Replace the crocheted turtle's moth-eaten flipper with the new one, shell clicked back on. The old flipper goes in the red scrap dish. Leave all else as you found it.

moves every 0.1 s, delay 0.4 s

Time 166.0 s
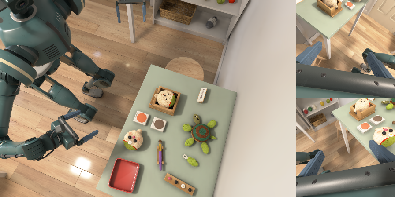C568 R439696308563552557569496428110e342707287 L481686430505565424401495489110e440688524

hold
R500498500 L500498500
R500492500e500492500 L500492500e500492500
R500484500e500483500 L500484500e500484500
R500477500e500478499 L500477500e500477500
R500474500e501477498 L500474500e501474501
R500477500e501479499 L500477500e501477500
R500480500e500480500 L500480500e500480500
R500481500e499480501 L500481500e500481500
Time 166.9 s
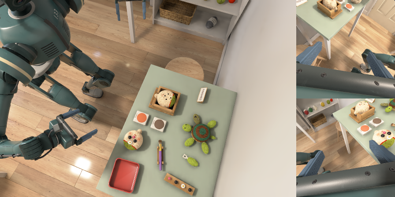C568 R440689308563552557569496428110e342701287 L481679430505565424401495489110e441682525

R500480500e500479500 L500479500e500479500
R500479500e500480500 L500480500e500479500
R500481500e500480500 L500481500e500481500
R500485500e499483502 L500485500e499485499
R500492500e499489503 L500492500e499491499
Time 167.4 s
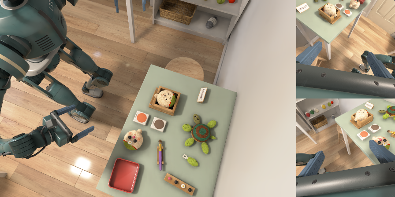C568 R439677308563552557569496428110e342689286 L481667430505565424401495489110e441669525

R500498500
hold
L500499500
hold
hold
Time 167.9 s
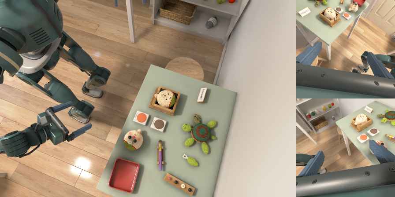C568 R439671308563552557569496428110e342682287 L481661431505565424401495489110e440663524

B503498502
B511493505
B522487510
B532481514
B541476519
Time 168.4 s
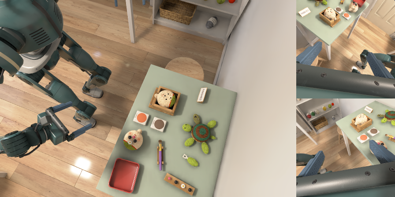C568 R440671308563552558569496428110e342682287 L481661431506565424401495489110e440663524

B547472522
B552470524
B555468525
B556467526
B555468526
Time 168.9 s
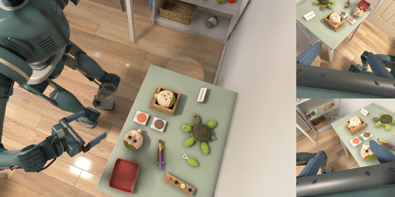C568 R459671296559552561573496432110e363682269 L493661420510565425402495483110e447663512

B553470524
B547473522
B540476519
B532481515
B523486511
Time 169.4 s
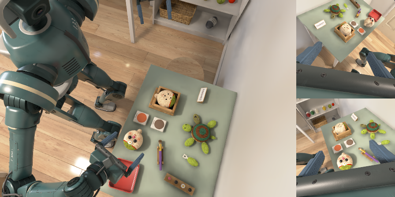C568 R492671278553552567579497439110e398682242 L514661405517565426404495473110e459663492

B513492506
hold
hold
hold
hold
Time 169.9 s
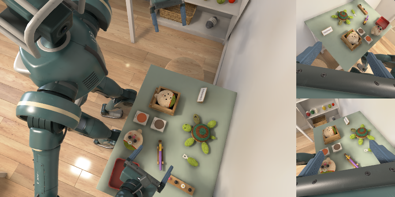C568 R510671270549552569583497444110e418682229 L526661398521565427405495469110e466663482

hold
hold
R501501501 L501502496
R503503501 L503504491501499500500
R505505502499500501500 L507508484501498500500
R507508503499499501460 L509512477501497501500e520502492
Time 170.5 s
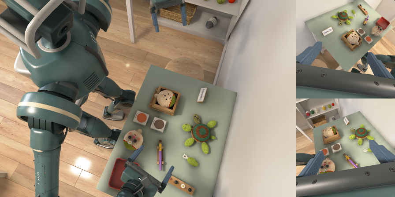C568 R509671270550552569582496443110e418682229 L525661398521565427405495469110e466663482

R510511504499499501460 L512516468502497501500e533519482
R512513505498499501460 L515519461503496501500e541526473
R514515506497499502460 L516521458503496501500e541527467
R516517508498499502460 L516521456503496500500
R518519509498499502460 L517522456503496500500
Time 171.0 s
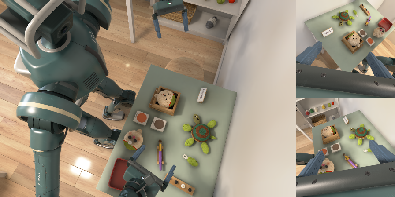C568 R512674271549554569583497444104e420682229 L528665390522567429406495466110e475664478

R520521509497498502460 L516522455502495501500
R520522509497498502460 L516522457502495501500
R520522510497499503460 L517522456503495501500
R520522509497499503468 L517522456503495501500
R521522509497498502500 L516523456502496500500
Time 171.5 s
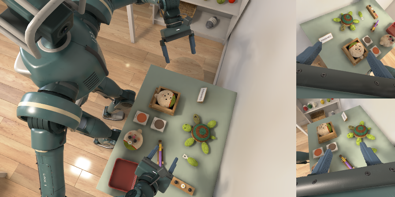C568 R522684276544559567585497447054e429682229 L538678364527571435409496458110e495676458

R520522509497498502500 L516523457502496500500
R520521509497499502500 L517522457502495501500
R519520508497499502500 L517523457502495501500
R517518508497499502500 L517523457503495501500
R515516507498499502500 L516522458502495501500
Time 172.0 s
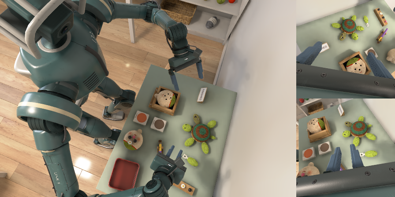C568 R532695280539564566586499450014e442687234 L546688342531574441413497452110e507682435

R513514506498499501500 L515521460502496500500
R510511504498499501500 L513519466502496500500
R508508503 L511515473501497501500
R505505503 L508510482500498501500
R504503502499500500500 L505507490500498500500
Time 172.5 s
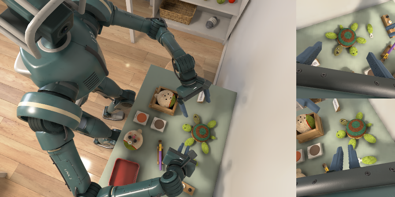C568 R541706285535569563588500452013e451690240 L555700319535578447417499444110e511683412

R502501501 L502504495
hold
hold
hold
R500502500 L501505499500500500490
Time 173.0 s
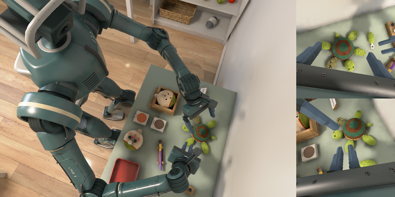C568 R545709286534571562588500452013e454690242 L559706307537579450420500441110e511682402

R501505501 L503511497
R502509503 L505520495
R502512504 L506527493
R502515504500501501500 L507530493
R503516504 L506528494500501500500
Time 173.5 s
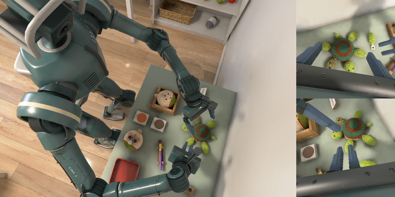C568 R545710286534571562588499452013e454691242 L560708307537579450420500440100e511682401

R503516504 L504523495
R503514504 L503518497
R502509503501500500500 L502512498
R501505501 L501508499
R500502500
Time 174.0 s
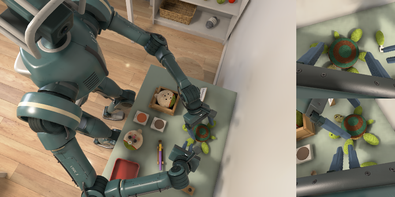C568 R546718289534571562588500452013e454693244 L563723303536579450419500441100e508686397

hold
L500500500500500500460
L500500500501500500460
L500500500501500500460
L500499500500500500460
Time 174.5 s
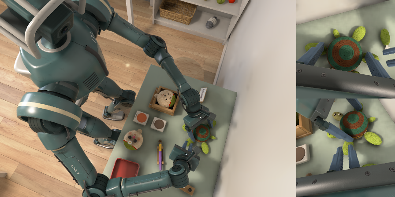C568 R547721289534570562588501452013e454694245 L563726303536579450419500441100e507687396

L500500500500500500490
L500500500500500500490
R501501500 L500500500500500500490
R502503502
R502505505
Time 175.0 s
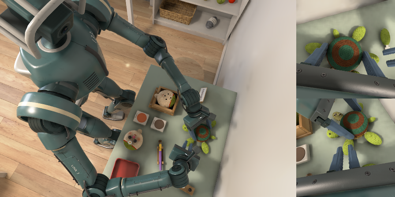C568 R547721289534570562588501452013e454694245 L563726303536579451419500441083e508686396

R503508506
R503511507
R503510505
R502507503 L500499500
R501504501 L500497500
R500503500 L500495500
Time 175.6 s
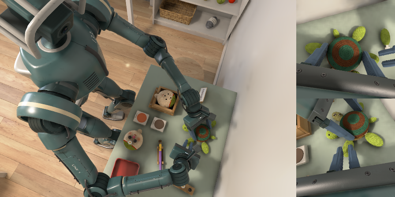C568 R548723291534570562588501452013e456696247 L563726303536579451419500441083e508686396

L500494500
L500493499499500501500
L500490499
L499488500
L500486501
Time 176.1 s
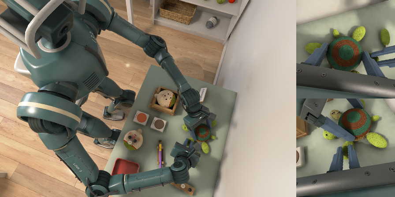C568 R549726293534570563588501452013e456696248 L563726303537579451419501441083e508686396

L500482500
L500485501
L500489500
L500494500
hold
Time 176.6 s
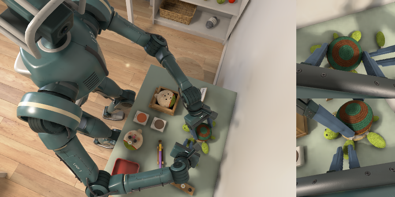C568 R548726292534570562588501452013e456697248 L563719302536579450419500441083e510683396

L500500500
hold
R500499500 L501500501
R499495499 L504498507
R499489499499500500500 L509495515
R500481500498498500500 L516492527e503500518
R502477504496495500537 L523491537
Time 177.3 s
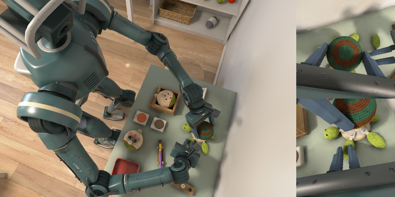C568 R548726292534570562588501452013e456696248 L563715303536579450419500441083e510682396

R507484513491489501500 L526492543
R513492524486482501500 L528492545
R517499531484477502500 L528495545
R518502534484474503500 L528497544
R518503534484473503500 L527498544500499499500
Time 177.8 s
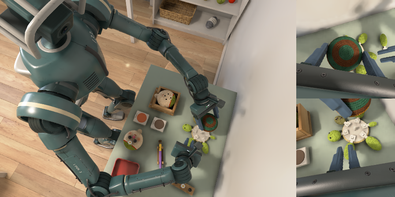C568 R549718293531573561590498457021e462692248 L571712316536579450419500441083e512681407

R517503531486475503500 L525500541
R512502523490481503500 L519501531
R508501515494487502500 L513500520
R504500506497494501500 L506500509
hold
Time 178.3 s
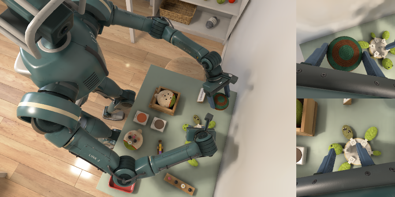C568 R559718312500591542600497506050e487679268 L587710342537579451420500441083e513678420

hold
R500501500
hold
hold
hold
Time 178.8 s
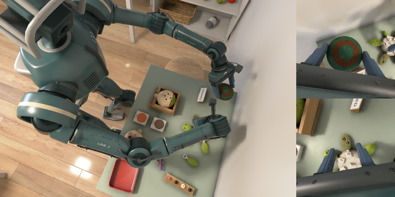C568 R561718316493593537598500518050e493674275 L591710347537579451420500441083e513677422

R500501501
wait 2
L500500501
hold
R500502501
R500506502 L500500500
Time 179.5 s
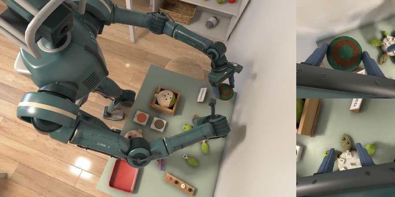C568 R561719316493593537598500518050e493675275 L591710347537579451420500441083e513677422

R499512505
R499519509
R499521510
R499520509
R499515505
R499509503
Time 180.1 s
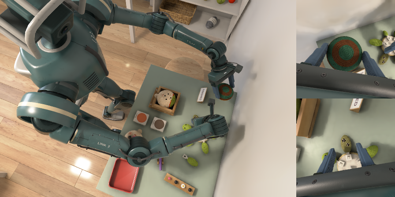C568 R561725319493593537598500518050e492677277 L591710348537579451420500441083e513677422

hold
R500501501
R500500500500500500472
R500500500
hold
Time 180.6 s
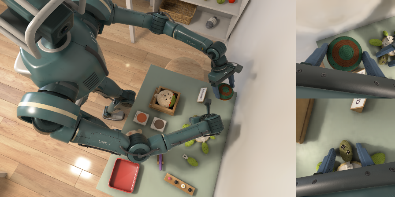C568 R560731321493593537598500518050e492679280 L591710348537579451420500441083e513677422

hold
hold
hold
hold
R500499500500500500493
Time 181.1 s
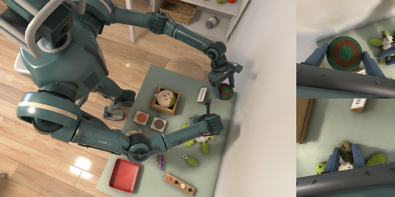C568 R560731321493593537598500517028e492679280 L591710348537579451420500441083e513677422

R500496500
R500491500
R500486500500500500504
R500481500
R500479500
R500483499
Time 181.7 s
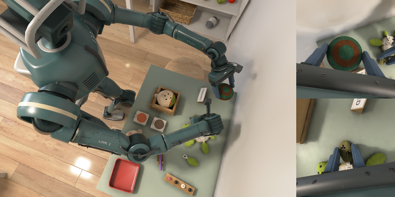C568 R560728321493593536598500518028e492679279 L591710348537579451420500441083e513677422

R500489499
R500495500
hold
R500500500
hold
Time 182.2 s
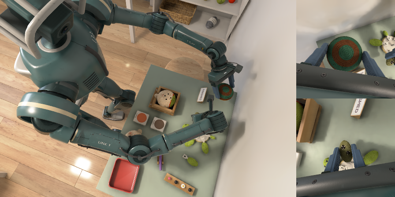C568 R560720321493593537598500518028e493676278 L591710348537579451420500441083e513677422

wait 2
R495497496
R488492491501500500500e492503481
R478486484502500500500
R470482478502499501500
R465479475502499501500
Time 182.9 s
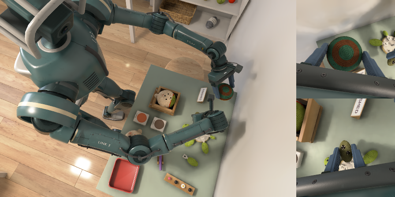C568 R559719321493593536598500518028e492676277 L591710348537579451420500441083e513677422

R463479474502499501500
R462481473502499502500
R463483472502499502500e473494462
R463486473503500502500e470491461
R462489473503500502500
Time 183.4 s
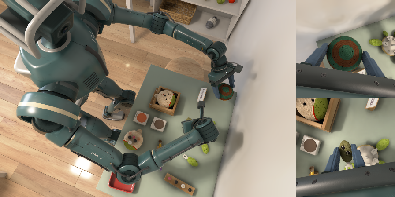C568 R544710309493592539598499518028e481681259 L591710348537579451420500441083e513677422

R463492473503499501500
R463495473502499501500
R463499473502499501500
R463503473502499502500
R463506473502499502500
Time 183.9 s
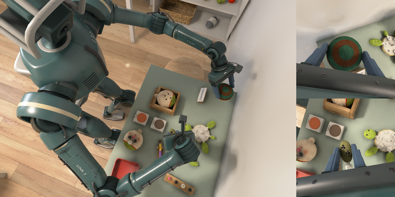C568 R524703294491590543598500519028e465679240 L591710348537579451420500441083e513677422

R463509474502499501500
R464512474503500501500
R463515474503500501500
R463517474502499501500
R463519474502499501500
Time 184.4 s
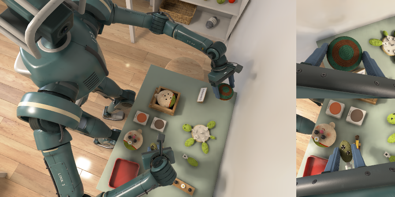C568 R504705280489588546598501520028e442674227 L591710348537579451420500441083e513677422

R464520474502500501500
R467520476502500501500
R475515482
R484510489501500501500
R492505494
